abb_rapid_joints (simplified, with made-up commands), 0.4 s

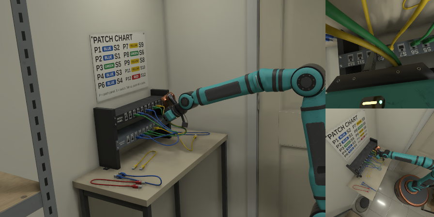R joints -5 5 102 3 22 -3, 867 76 119, 77 9 -63, -11 99 0, 23. Camera -175 1374 599, 60 -76 -23, -79 -61 -6
MoveAbsJ [-5.1,4.9,101.9,2.8,21.9,-3.4], v10, fine, tool0;
g_MoveTo 22.7;

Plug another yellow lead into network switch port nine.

MoveAbsJ [-0.8,2.7,101.0,7.2,26.2,-9.2], v150, fine, tool0;
g_MoveTo 22.9;
